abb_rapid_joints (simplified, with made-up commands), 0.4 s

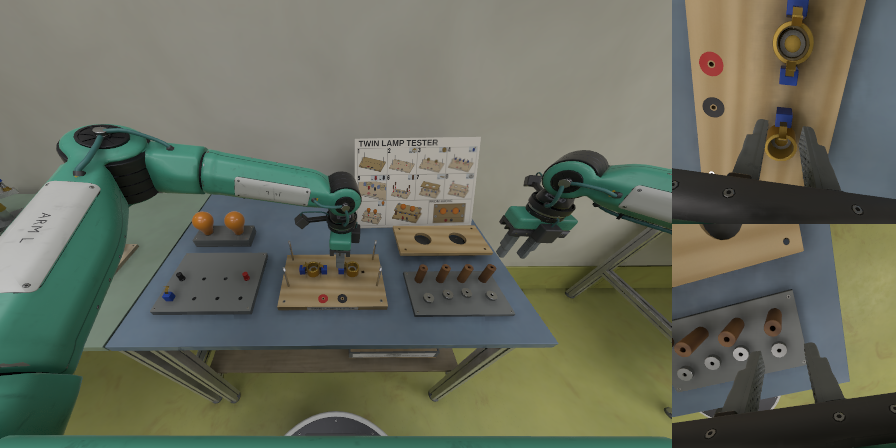R joints 125 73 -125 114 -82 85 -139, 491 -424 141, -1 0 -100, -6 -100 0, 38. L joints 101 16 -107 101 -82 75 -11, 521 -13 80, 0 0 -100, 100 -6 0, 30. Torso joints 555. Base. Head 0 42. Camera 139 -2 552, 74 0 -67, 0 -100 0
T_ROB_R: MoveAbsJ [125.4,73.5,-125.5,114.1,-81.9,85.4,-139.3], v10, fine, tool0;
T_ROB_R: g_MoveTo 38.0;
T_ROB_L: MoveAbsJ [101.4,15.8,-107.0,101.4,-81.8,74.5,-10.8], v10, fine, tool0;
T_ROB_L: g_MoveTo 30.0;
Set_torso [555.1];
Set_base [0.0,0.0,0.0];
Set_head [0.1,42.1];

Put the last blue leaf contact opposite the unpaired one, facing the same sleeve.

T_ROB_R: MoveAbsJ [125.4,73.4,-125.4,114.0,-81.8,85.4,-139.3], v10, fine, tool0;
T_ROB_L: MoveAbsJ [105.8,25.8,-102.5,108.6,-78.2,80.6,-33.3], v300, fine, tool0;
Set_head [-0.1,42.1];
